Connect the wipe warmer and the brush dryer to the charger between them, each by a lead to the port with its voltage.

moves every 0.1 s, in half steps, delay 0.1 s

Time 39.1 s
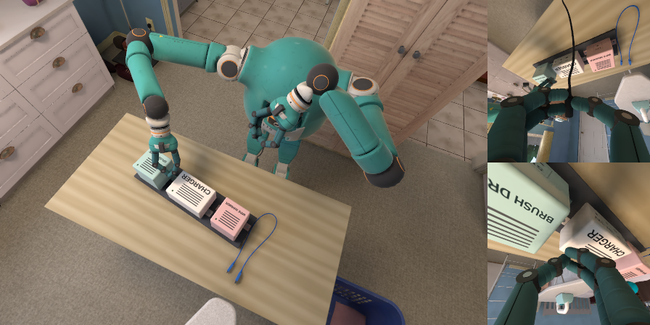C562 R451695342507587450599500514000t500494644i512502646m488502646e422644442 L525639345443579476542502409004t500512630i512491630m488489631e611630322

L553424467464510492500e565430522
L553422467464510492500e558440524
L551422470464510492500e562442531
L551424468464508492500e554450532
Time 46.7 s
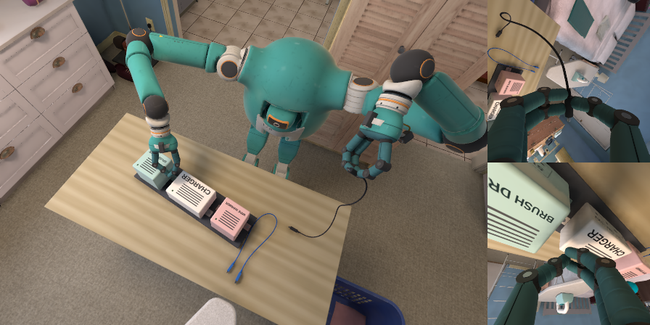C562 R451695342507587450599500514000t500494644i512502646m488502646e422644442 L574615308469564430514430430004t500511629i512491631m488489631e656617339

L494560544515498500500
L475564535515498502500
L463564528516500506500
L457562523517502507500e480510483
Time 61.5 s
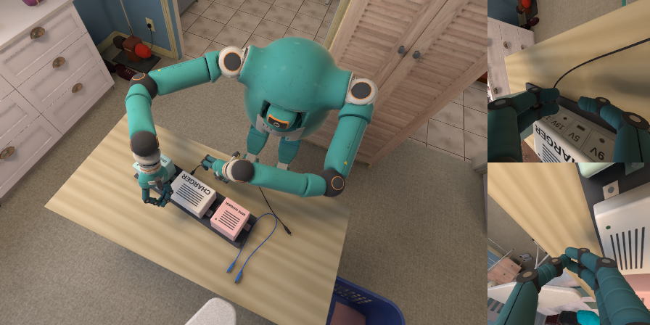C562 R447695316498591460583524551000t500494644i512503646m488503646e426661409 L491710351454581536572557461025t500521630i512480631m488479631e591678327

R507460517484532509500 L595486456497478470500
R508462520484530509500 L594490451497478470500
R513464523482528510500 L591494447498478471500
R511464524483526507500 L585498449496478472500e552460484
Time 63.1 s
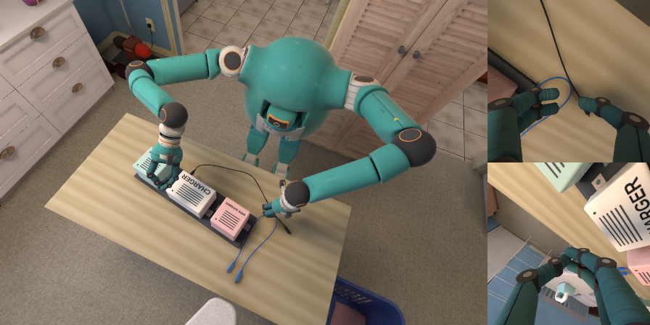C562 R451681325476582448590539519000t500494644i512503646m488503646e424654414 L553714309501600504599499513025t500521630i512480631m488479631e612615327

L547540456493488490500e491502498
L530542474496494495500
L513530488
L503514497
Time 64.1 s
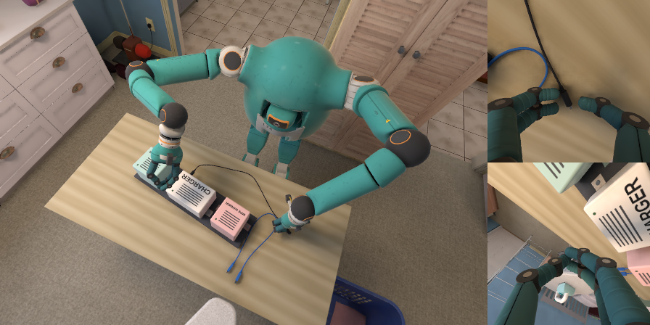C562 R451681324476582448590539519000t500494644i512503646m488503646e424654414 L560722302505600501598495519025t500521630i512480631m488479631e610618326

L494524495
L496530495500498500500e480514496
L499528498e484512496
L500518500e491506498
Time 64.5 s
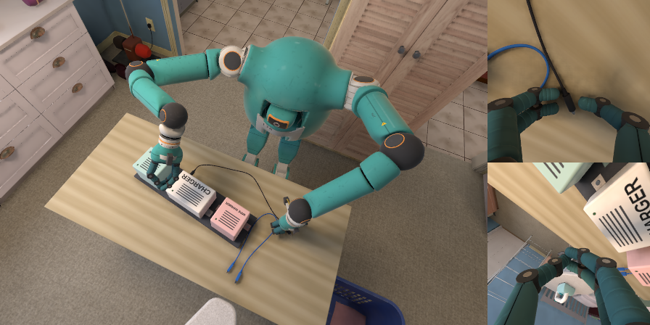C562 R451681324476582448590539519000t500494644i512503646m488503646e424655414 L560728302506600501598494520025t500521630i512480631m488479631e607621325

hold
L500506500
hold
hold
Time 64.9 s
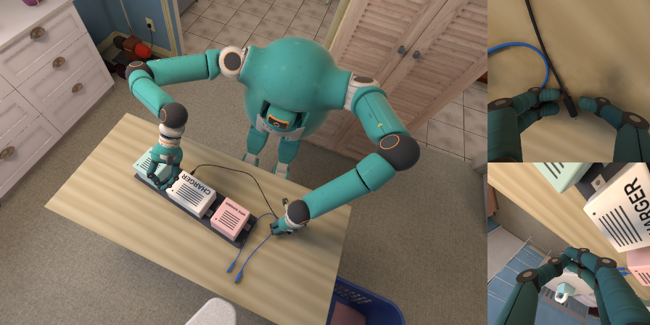C562 R451681324476582448590539519000t500494644i512503646m488503646e424655414 L559729301505600501598495520024t500521630i512481630m488480630e606621325

L502502499t500494500i500503501m500503501
Lt500493500i500504501m500504501
hold
L502502501t500496499i500505500m500505500
Lt500497500i500505500m500505500
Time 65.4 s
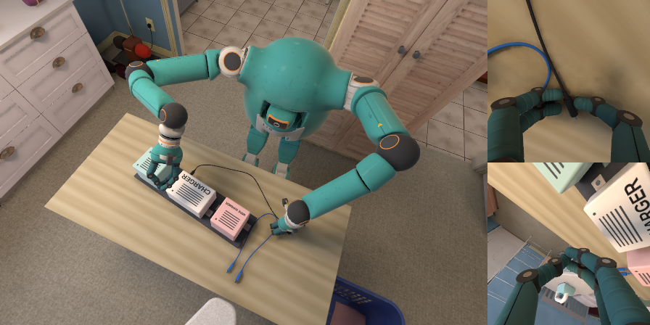C562 R451681324476582448590539519000t500494644i512503646m488503646e424655414 L559729301505600501598495520013t500515630i512484630m488484630e606621325

Li500505500m500505500
L502500499t500502500i500499500m500505500
Li500499500m500505500
Lm500505500
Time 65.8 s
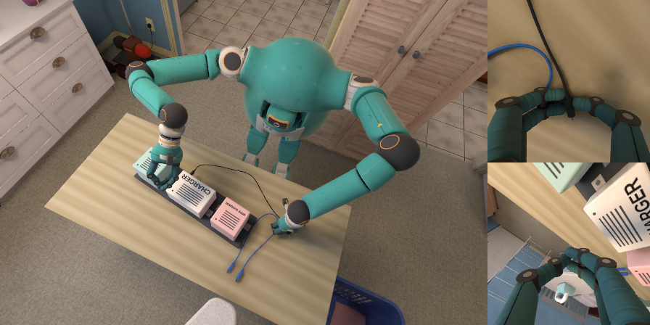C562 R451681324476582448590539519000t500494644i512503646m488503646e424655414 L559729301505600501598495520010t500515630i512486630m488490630e606621325

Lm500505500
Lt500498499i500501500m500501500
Lt500494498i500503499m500502499
Lt500491496i500506498m500504497
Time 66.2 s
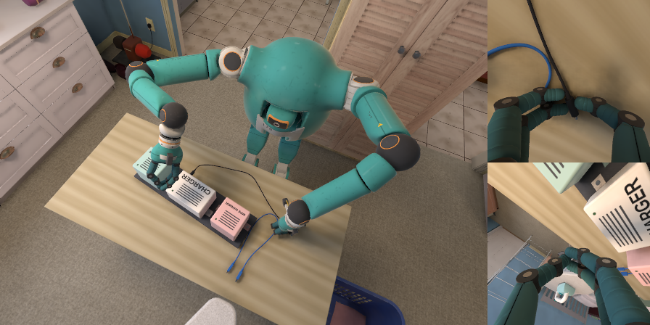C562 R451681324476582448590539519000t500494644i512503646m488503646e424655414 L559729301505600501598495520009t500515629i512487630m488492631e606621325

Lt500491495i500506497m500505496
Lt500492496m500506497
Li500506497
Li500505498m500506497
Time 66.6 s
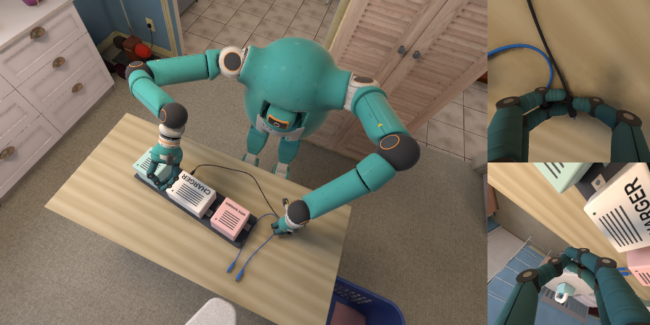C562 R451681324476582448590539519000t500494644i512503646m488503646e424655414 L559729301505600501598495520006t500513629i512488630m488492631e606621325

L498500501500506500500i500506498
L498500499500516500500
L498498499500526500500
L498498499501534502500
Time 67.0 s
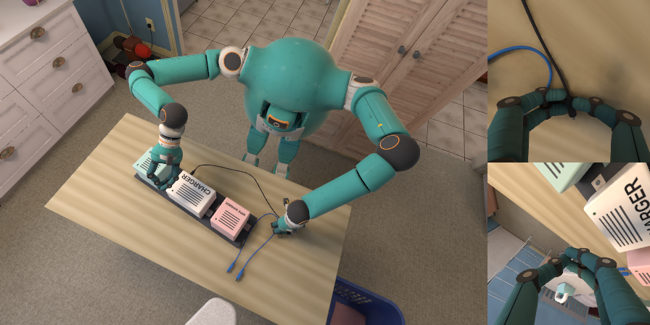C562 R451681324476582448590539519000t500494644i512503646m488503646e424655414 L559728301505600500599494509006t500513629i512489630m488492631e606622325

L498498499501538502500
L498498499500538500500
L498498499500538500500
L498500499500538500500
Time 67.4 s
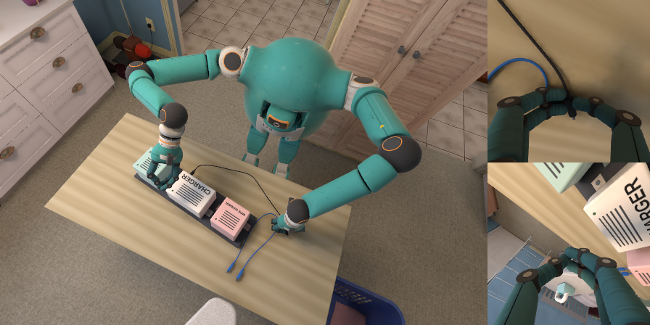C562 R451681324476582448590539519000t500494644i512503646m488503646e424655414 L559728301505600499598495480006t500513629i512489630m488492631e608623325

L498500499500536500500
L498502499500538500500
L498502499500538500500
L498502499500536500500
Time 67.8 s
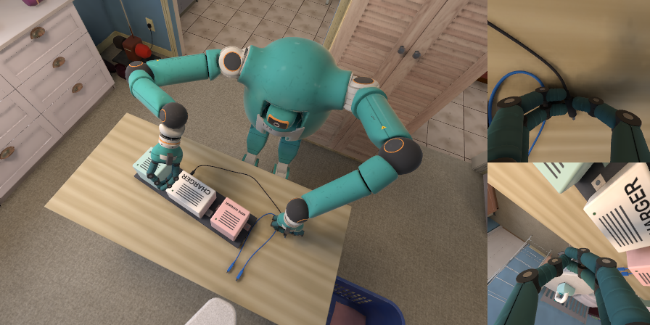C562 R451681324476582448590539519000t500494644i512503646m488503646e424655414 L558728300504600497589495454006t500513629i512489630m488492631e609624324

L499502498500528500500
L499502498500520500500
L498500499500512500500
hold
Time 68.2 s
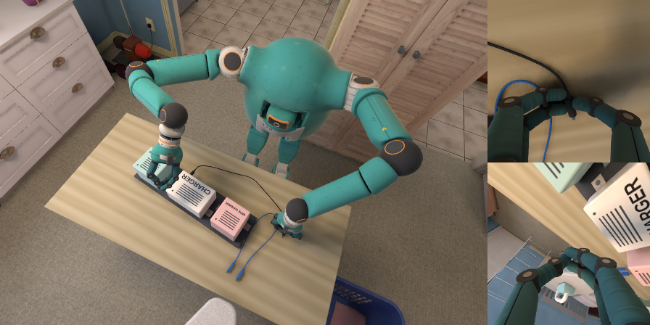C562 R451681324476582448590539519000t500494644i512503646m488503646e424655414 L558729300504600497580495440006t500513629i512489630m488492631e610625324

L500500500
hold
Lt500492496m500507496
Lt500496497i500502498m500503497
Lt500502500i500497500m500495500
Lt500507500i500493500m500490500
Lt500507500i500493500m500489500
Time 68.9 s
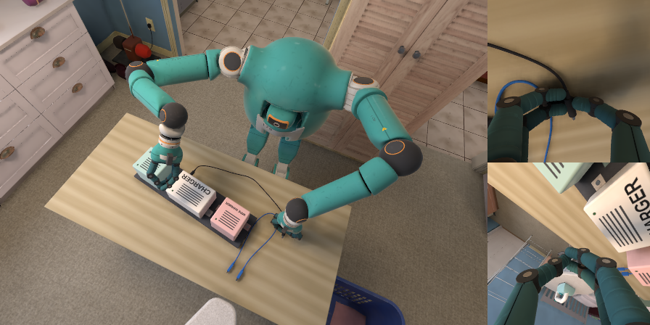C562 R451681324476582448590539519000t500494644i512503646m488503646e424655414 L558729300504600497580495440009t500514629i512487630m488490630e610625324

Lt500506500i500494500
Lt500502500m500496500
Li500499500m500499500
hold
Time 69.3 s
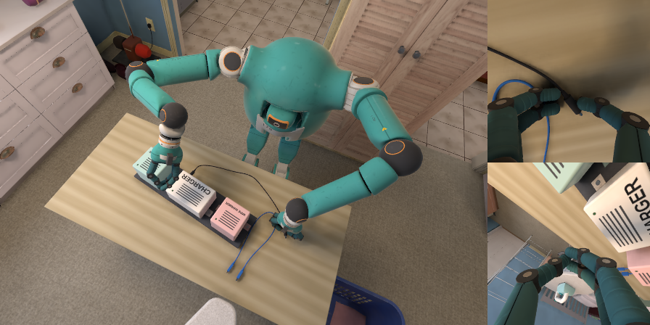C562 R451681324476582448590539519000t500494644i512503646m488503646e424655414 L558729300504600497580495440023t500520629i512481630m488481630e610625324

hold
L500500500500498500500
L500500500500494500500
L500500500500488500500
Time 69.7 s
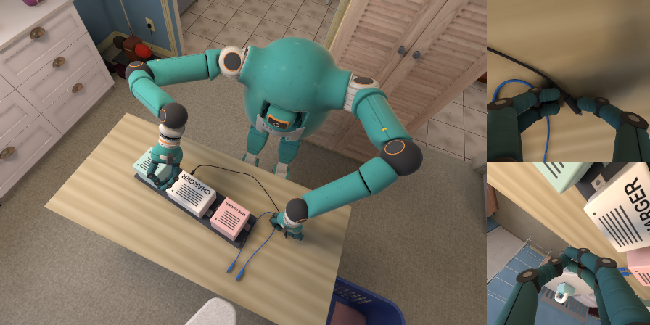C562 R451681324476582448590539519000t500494644i512503646m488503646e424655414 L558729300504600497580495441022t500520629i512481630m488481630e610625324

L500500500500478500500
L500498500500468500500
L500498500500466500500
L500498500500466500500
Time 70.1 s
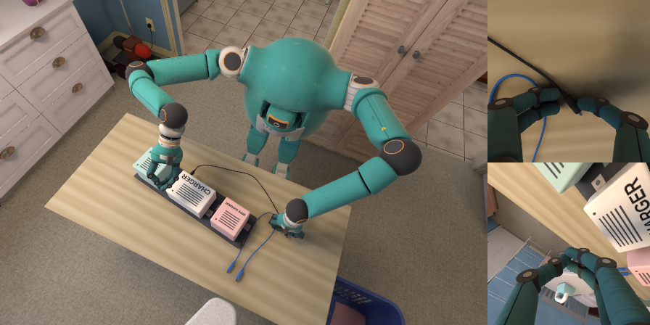C562 R451681324476582448590539519000t500494644i512503646m488503646e424655414 L558728300505600498590495457022t500520629i512481630m488481630e609624324

L500500500500466500500
L500500500500466500500
L500500500500474500500
L500498500500482500500
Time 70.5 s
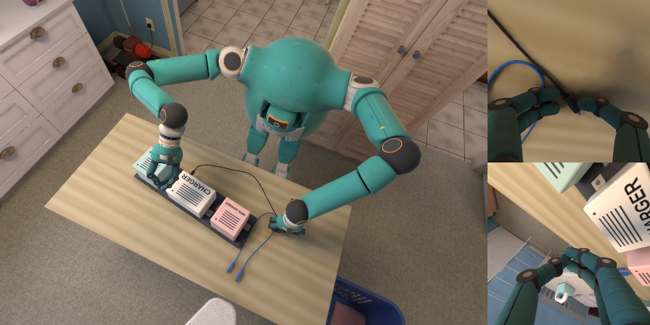C562 R451681324476582448590539519000t500494644i512503646m488503646e424655414 L558728300505600499598495480022t500520629i512481630m488481630e608623324

hold
hold
hold
L500500500500494500500
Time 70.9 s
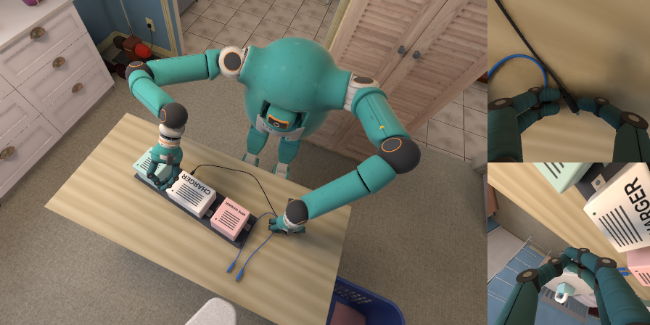C562 R451681324476582448590539519000t500494644i512503646m488503646e424655414 L558728300505600499599495486022t500520629i512481630m488481630e607623324

L500500500500488500500
L500500500500478500500
L501498502500470500500
L499498502500468500500
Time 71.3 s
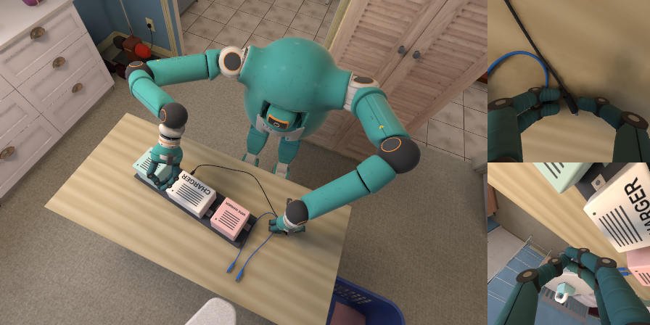C562 R451681324476582448590539519000t500494644i512503646m488503646e424655414 L558728300505600500600495498022t500520629i512481630m488481630e607623325

L499498502500468500500
L501500502500466500500e483486507
L501500504500466500500e462468518
L499498502500468500500e447462524
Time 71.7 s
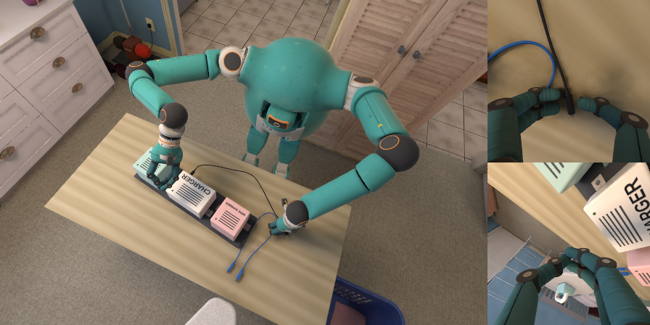C562 R451681324476582448590539519000t500494644i512503646m488503646e424655414 L558728301505600501597495523022t500520629i512481630m488481630e602619327

L501498502499470498500e445466525
L500498500499476498500e458478519
L500500500500482500500e474488512
hold
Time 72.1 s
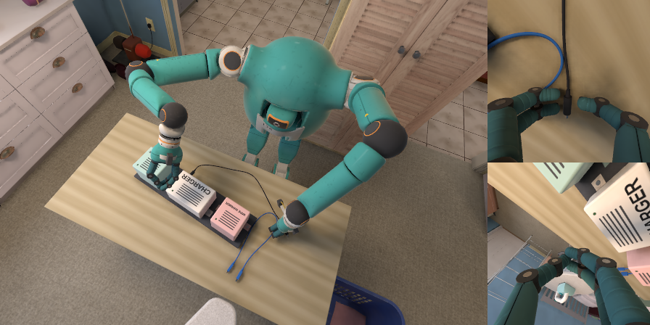C562 R451681324476582448590539519000t500494644i512503646m488503646e424654414 L558727301505600502591495542022t500520629i512481630m488481630e594614331

L500500500500498500500
hold
hold
L500502500500506500500
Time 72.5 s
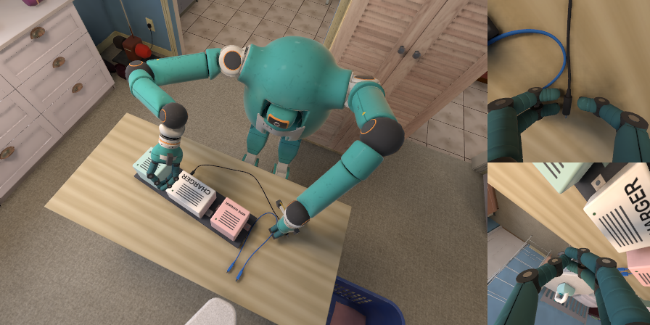C562 R451681324476582448590539519000t500494644i512503646m488503646e424654414 L558727301505600502589495544022t500520629i512481630m488481630e593614331

L500506500500510500500
L500510500500508500500
L498512501500504500500
L498508501500502500500
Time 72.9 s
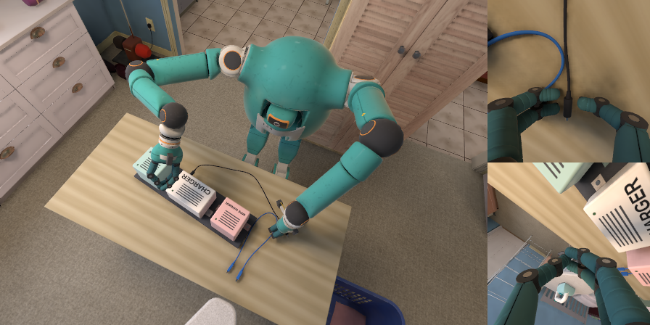C562 R451681324476582448590539519000t500494644i512503646m488503646e424654414 L557729301505600502592495540022t500520629i512481630m488481630e593615331

Li500500501
hold
Li500499502m500499502
L502504501t500496501i500502502m500502502
L502502501t500495500i500504501m500503501
L502502501t500495500m500504501
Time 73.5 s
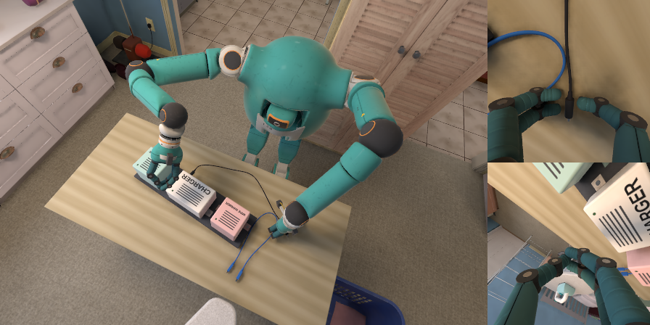C562 R451681324476582448590539519000t500494644i512503646m488503646e424654414 L557729301504600502592496539017t500517630i512483630m488483630e593615331

Lt500496500i500505500m500505500
Lt500497500i500505500m500505500
L502502501t500497500m500505500
Lt500502500i500505500m500500501
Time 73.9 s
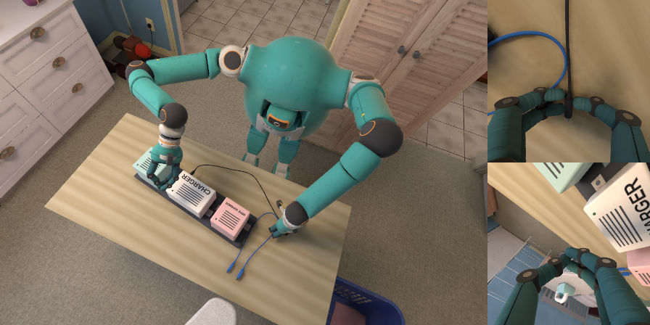C562 R451681324476582448590539519000t500494644i512503646m488503646e424654414 L557729301504600502592495539009t500514630i512488630m488488630e593615331

Li500505500m500499500
L502502501
Li500505500
Li500505500
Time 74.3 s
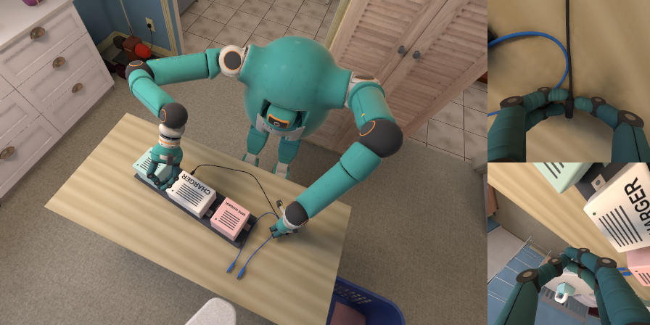C562 R451681324476582448590539519000t500494644i512503646m488503646e424654414 L557729301504600502592495539009t500516630i512492630m488488630e593615331

Li500505500
Lt500497499i500501499m500501500
Lt500494498i500502498m500503499
Lt500491496i500504497m500506498
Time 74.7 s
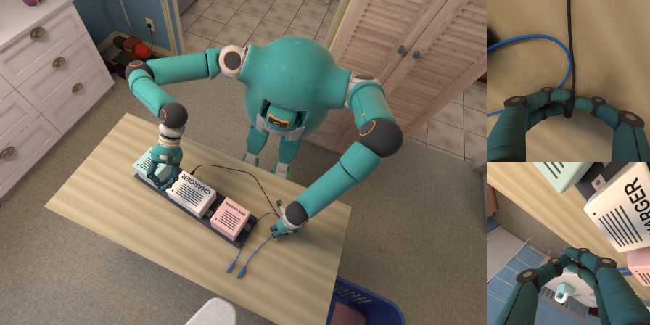C562 R451681324476582448590539519000t500494644i512503646m488503646e424654414 L557729301504600502592495539007t500515629i512494630m488488630e593615331

Lt500491496i500506497m500506497
Lm500506497
L500498500m500506497
R511504501 L500490500
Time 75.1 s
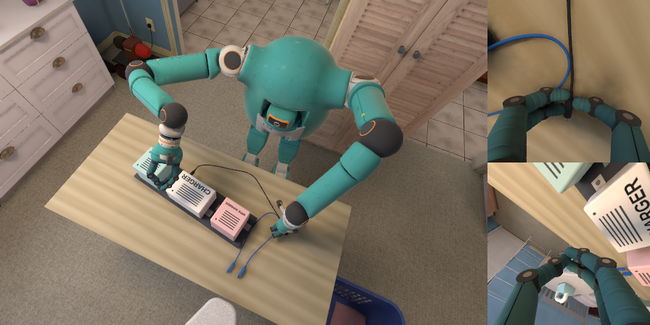C562 R451681324476582448590539519000t500494644i512503646m488503646e424654414 L557729301505600502592495539005t500513629i512493630m488488630e593615331

R525508505501500496500 L499478502500502500500
R545514511500502487500 L494462508501506504500
R563522514501504481500 L490452514502510508500
R581528517503504474500 L485456519506516513500
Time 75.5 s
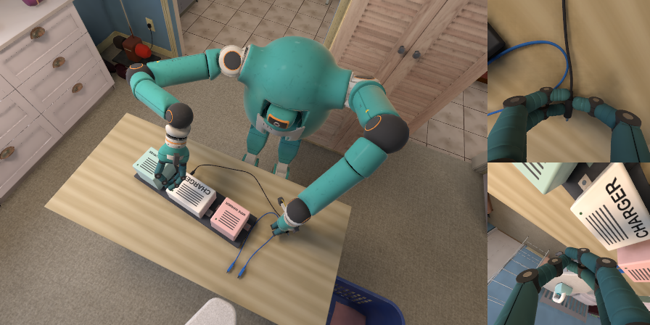C562 R460684326482583448593531518000t500494644i512503646m488503646e425657412 L556721303502600503593497535005t500513629i512494631m488489630e596610333

R591532518503502468500 L484464522508524519500
R594536515503502468500 L481472527509526522500
R591536510503504470500 L478478530507526523500
R580534503503504474500 L476486530507526523500
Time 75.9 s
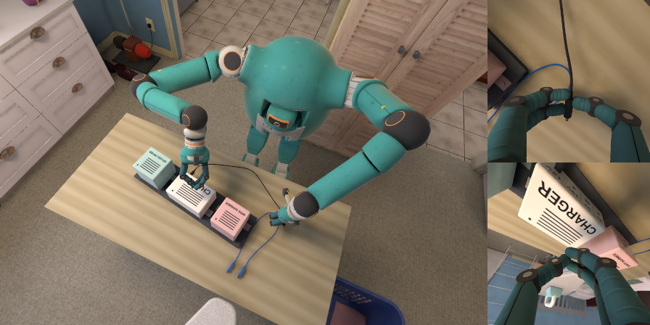C562 R480691330500587450598509516000t500494644i512503646m488503646e427665406 L552715309488599509598510518005t500513629i512494631m488489630e607608332

R565532499502502480500 L474488531507528523500
R544526495 L474492531505526524500
R527516492 L473494533504526526500
R513508494 L472496531502526527500
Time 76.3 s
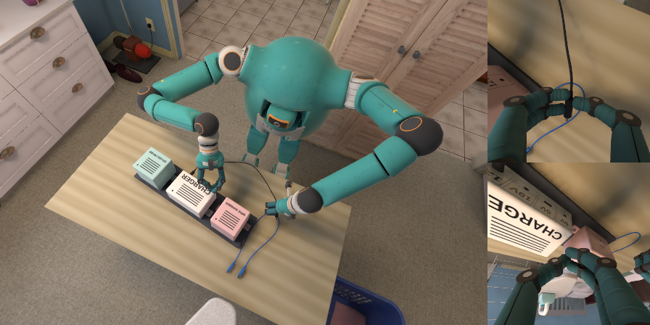C562 R491697329507587451599500515000t500494644i512503646m488503646e431671400 L546712316473595516596528498005t500513629i512494631m488489630e615611329

L469500530501524525500
L469502530501524525500
L467502529500524527500
L466504527498524528500
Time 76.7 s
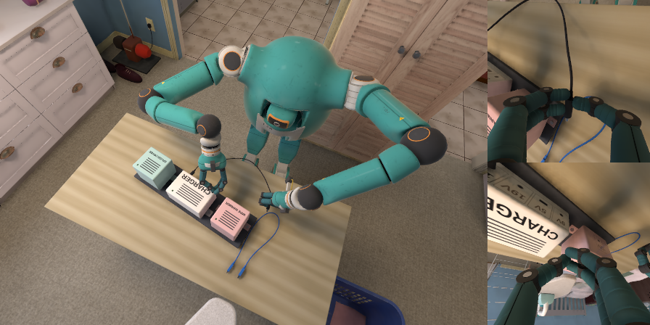C562 R491697328507587451599500515000t500494644i512503646m488503646e431672400 L538712323459588523587545481005t500513629i512494631m488489630e620618327

L466508525498522528500
L462510520498522528500
R500500500 L460512519495520526500
L452516514496514520500
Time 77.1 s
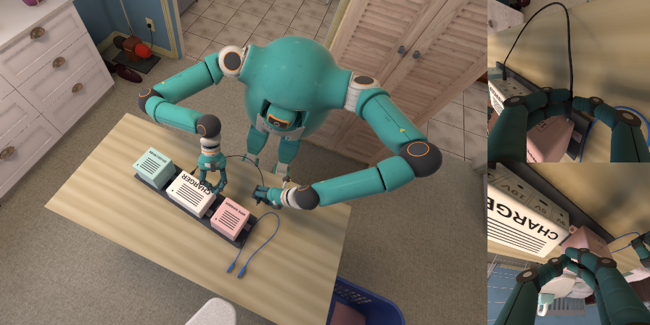C562 R492697328507587451599501515000t500494644i512503646m488503646e431672400 L530714327446580528572560466005t500513629i512494631m488489630e623628323

L447520512498510513500
L454518506
L469514501
L485506500
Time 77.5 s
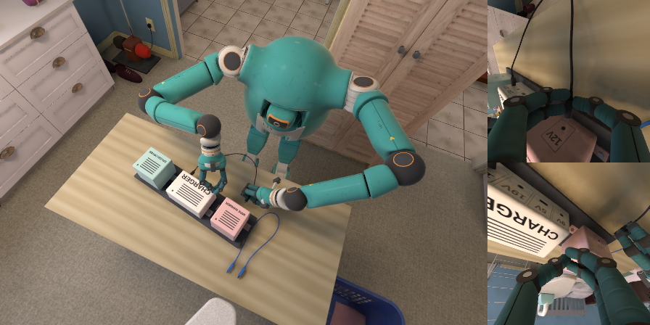C562 R491697328507587451599501515000t500494644i512503646m488503646e431672400 L521718329443577530567564462005t500513629i512494631m488489630e616635321

L496502501
hold
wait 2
L498500494500502500500t500488493i500510494m500510495
L495500489500506500500t500484490i500514492m500513493
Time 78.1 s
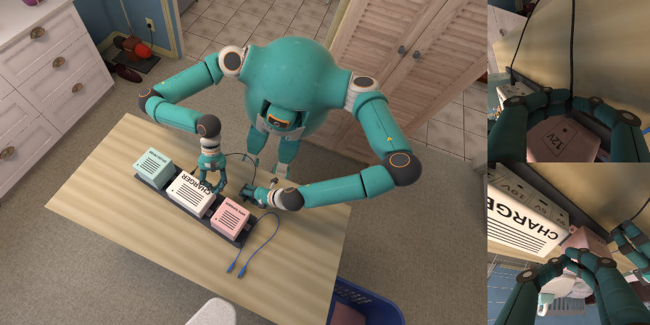C562 R492697328507587451599501515000t500494644i512503646m488503646e431672400 L520718329443577530567564462005t500513629i512494631m488489630e616635321

L491504484502512499500t500484489m500514493
L488504481504516499500t500484489
L490502482502512499500i500514491
L494500487501508502500m500514492
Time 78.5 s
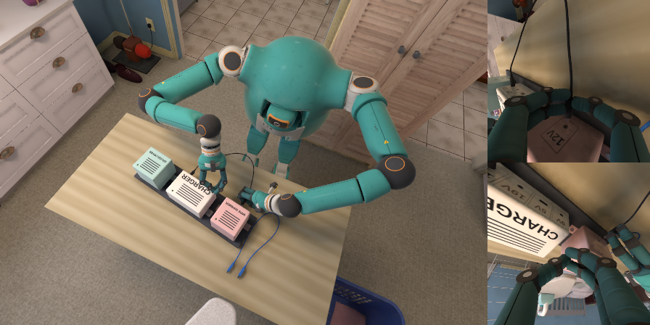C562 R492697328507587451599501515000t500494644i512503646m488503646e431672400 L518719325447576536564564458003t500512629i512494631m488490630e613640320

L496500493t500483489
hold
hold
hold
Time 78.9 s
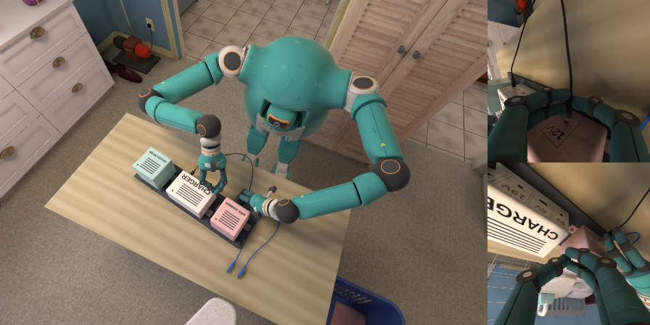C562 R492697328507587451599501515000t500494644i512503646m488503646e431672400 L517719324447576537562565456003t500512629i512494631m488490630e613642320

hold
R500492494
R501482483500496500500 L500500500499498498500
R501476462502486501500
R501476441506478505500 L498502501500498500500
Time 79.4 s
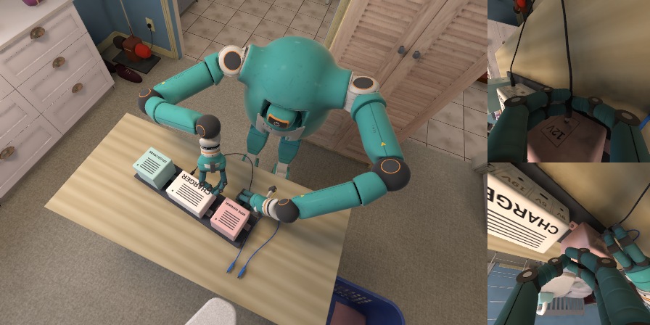C562 R492694324509587452598501519000t500494644i512503646m488503646e433670397 L517719324447577537563564456003t500512629i512494631m488490630e612641320

R501482427508472506500 L498502501500498500500
R501490420508466506500 L498500501500498500500
R502500418507464504500 L498498501500498500500
R503510420506464505500 L498500501500496500500
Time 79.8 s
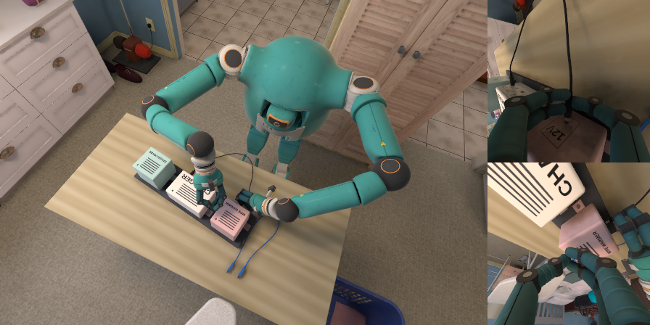C562 R492692308516591461591502542000t500494644i512503646m488503646e440667385 L517719324447577536564564457003t500512629i512494631m488490630e612641320

R504524424506466505500
R505534425503466503500 L499500498
R504546432503464503500
R505556440502464501500
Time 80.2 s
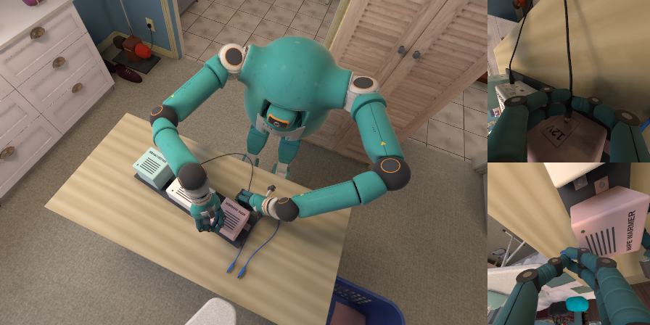C562 R493699292524592470576502565000t500494644i512503646m488503646e450667375 L517719324446577535564564458003t500512629i512494631m488490630e612641320

R507566454502464501500 L498500499
R509572466502466499500
R509572481500472500500 L499500498
R508564493500480500500
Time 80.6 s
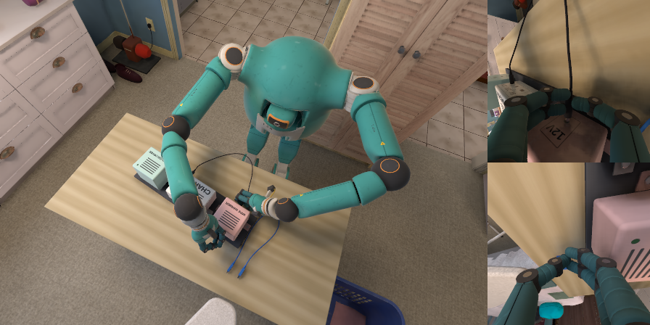C562 R495714284530593479558500582000t500494644i512503646m488503646e459670369 L517719324446577535564564458003t500512629i512494631m488490630e612641320

R507550502500490500500 L499500496
R504532505 L497500497
R504516507 L496498493
R504504507 L492498488
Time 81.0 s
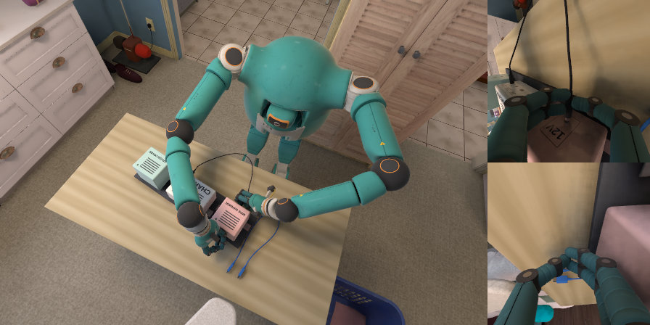C562 R496721285531593480554500584000t500494644i512502646m488502646e460674369 L516719324446577535564564458003t500512630i512494631m488490630e612641320

R505504509 L492498486
R507504510500498500500 L490498482
R508504512 L489496478
R510504514 L490498480
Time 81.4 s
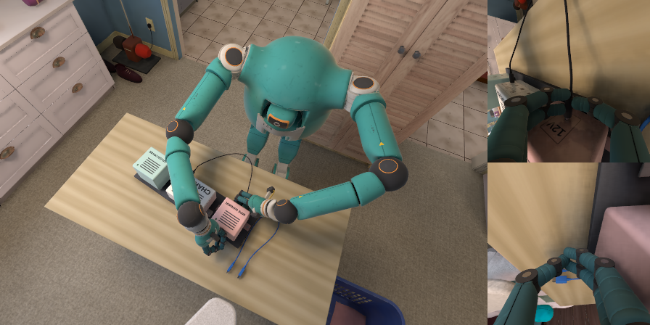C562 R496721285532593480554500584000t500493645i512500645m488500645e460674369 L516719323447577536564564458003t500512630i512494631m488489630e611642320

R510504514t500502499 L489496476
R511504515498500501500 L488496474
hold
Ri500504501m500504501
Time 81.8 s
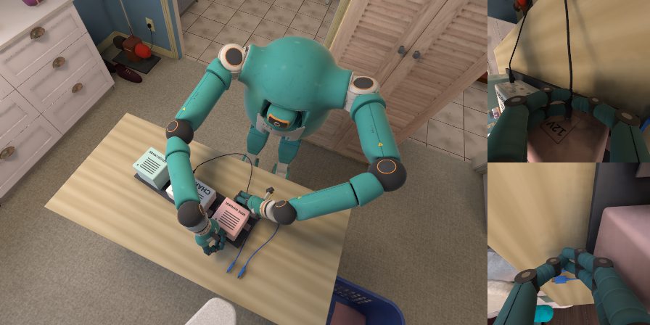C562 R497721286532593481554499584000t500491645i512498645m488498645e460674369 L515719323447577537564564458003t500512630i512494631m488489630e610642320

Rt500503499
hold
R507504508i500505501 L492496480
R504504505t500502499m500505501 L495496485
R499504498 L497496490
R496504495t500502499m500504500 L500498494
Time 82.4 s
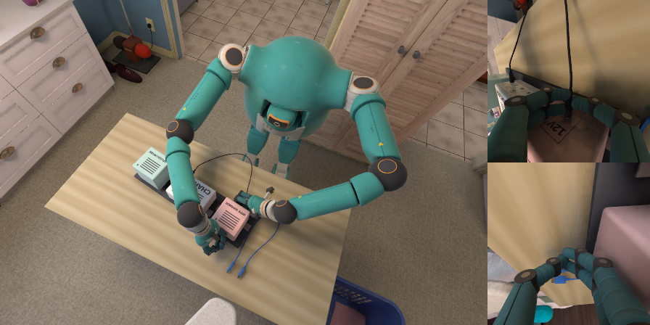C562 R497721285532593481554498584000t500492645i512500646m488500646e461674369 L516719323446577536564564458003t500512630i512494631m488490630e611641320

R496502495t500502499m500502500
Ri500501500
hold
Rt500501500
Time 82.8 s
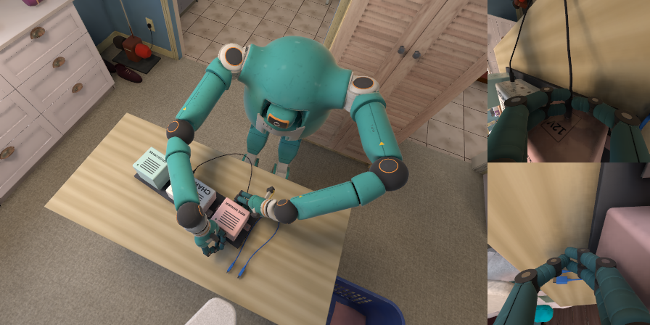C562 R496721285532593480554500584000t500493644i512502646m488502646e460674369 L516718322446577535564564458003t500512630i512494631m488490631e611641320

hold
L499500498
R500502500 L500500500
Ri500499500 L502500501
Rt500501500 L503500503
